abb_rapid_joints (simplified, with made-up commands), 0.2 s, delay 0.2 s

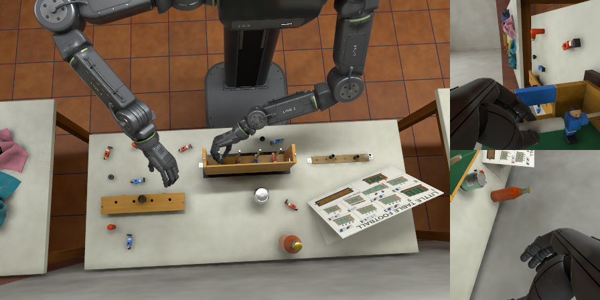R joints 104 81 -123 120 54 -27 -13, 503 -320 987, 50 -28 -82, 50 87 1, 51, tips 12 8 104, 18 71 105, 3 71 105, -10 71 103, -23 73 92. L joints 34 13 -89 85 -24 -24 10, 422 -152 776, 75 -21 -63, 16 98 -13, 6, tips 12 -30 105, 19 -50 106, 3 -47 106, -10 -41 102, -23 -45 92. Torso joints 772. Base. Camera 649 -140 1946, -21 1 -98, 5 100 0
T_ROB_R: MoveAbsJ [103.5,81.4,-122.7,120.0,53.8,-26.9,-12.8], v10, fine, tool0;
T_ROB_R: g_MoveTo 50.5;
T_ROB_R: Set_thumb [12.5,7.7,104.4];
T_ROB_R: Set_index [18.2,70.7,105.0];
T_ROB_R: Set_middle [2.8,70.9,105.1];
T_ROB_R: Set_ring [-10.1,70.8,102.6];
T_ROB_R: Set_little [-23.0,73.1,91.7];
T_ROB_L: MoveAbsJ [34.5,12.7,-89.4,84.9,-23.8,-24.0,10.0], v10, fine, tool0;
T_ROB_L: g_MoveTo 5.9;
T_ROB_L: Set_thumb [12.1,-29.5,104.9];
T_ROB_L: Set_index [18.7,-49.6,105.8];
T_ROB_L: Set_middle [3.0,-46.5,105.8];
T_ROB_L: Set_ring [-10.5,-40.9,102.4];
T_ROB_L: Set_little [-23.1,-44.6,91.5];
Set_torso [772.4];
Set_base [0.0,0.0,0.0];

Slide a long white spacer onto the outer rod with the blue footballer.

T_ROB_R: MoveAbsJ [103.6,81.5,-122.7,120.1,53.9,-27.1,-12.8], v10, fine, tool0;
T_ROB_R: g_MoveTo 50.8;
T_ROB_R: Set_thumb [12.8,7.3,104.0];
T_ROB_R: Set_index [18.2,70.8,105.0];
T_ROB_R: Set_middle [2.9,71.0,105.0];
T_ROB_R: Set_ring [-10.1,71.0,102.6];
T_ROB_L: MoveAbsJ [33.2,12.5,-88.5,83.5,-25.5,-22.7,10.7], v30, fine, tool0;
T_ROB_L: g_MoveTo 0.0;
T_ROB_L: Set_thumb [14.6,-41.4,102.0];
T_ROB_L: Set_index [17.5,-40.1,102.6];
T_ROB_L: Set_middle [4.0,-41.5,102.9];
T_ROB_L: Set_little [-22.3,-43.6,91.6];
